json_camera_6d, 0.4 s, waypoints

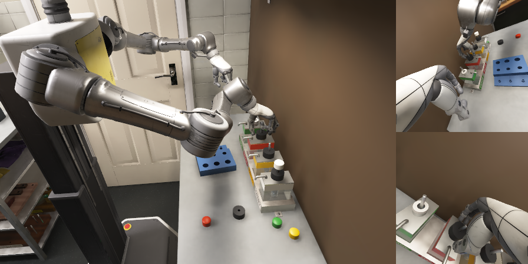R 265 -3 1035, 7 83 56, 100 -8 -1, 51, tips 13 17 134, 26 84 136, 7 85 135, -11 43 70. L 117 -219 1208, 7 82 56, -73 -34 59, 6, tips 17 -34 123, 18 -67 124, 7 -46 80, -11 -43 71. Base. Camera 1615, -7 -82 -57
{"right": {"position": [0.265, -0.003, 1.035], "rotation": [-0.039, -0.558, 0.829, 0.997, -0.078, -0.006], "gripper": 0.051, "thumb": [0.013, 0.017, 0.134], "index": [0.026, 0.084, 0.136], "middle": [0.007, 0.085, 0.135], "ring": [-0.011, 0.043, 0.070]}, "left": {"position": [0.117, -0.219, 1.208], "rotation": [-0.680, 0.455, -0.575, -0.730, -0.341, 0.593], "gripper": 0.006, "thumb": [0.017, -0.034, 0.123], "index": [0.018, -0.067, 0.124], "middle": [0.007, -0.046, 0.080], "ring": [-0.011, -0.043, 0.071]}, "base": [0.000, 0.000, 0.000]}

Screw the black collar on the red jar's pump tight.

{"right": {"position": [0.265, -0.001, 1.036], "rotation": [-0.709, -0.366, 0.602, 0.702, -0.441, 0.559], "gripper": 0.041, "thumb": [0.014, 0.022, 0.134], "index": [0.026, 0.078, 0.136], "middle": [0.007, 0.079, 0.135], "ring": [-0.011, 0.043, 0.070]}, "left": {"position": [0.117, -0.218, 1.208], "rotation": [-0.680, 0.456, -0.574, -0.730, -0.343, 0.592], "gripper": 0.006, "thumb": [0.017, -0.034, 0.123], "index": [0.018, -0.067, 0.124], "middle": [0.007, -0.047, 0.080], "ring": [-0.010, -0.044, 0.071]}, "base": [0.000, 0.000, 0.000]}
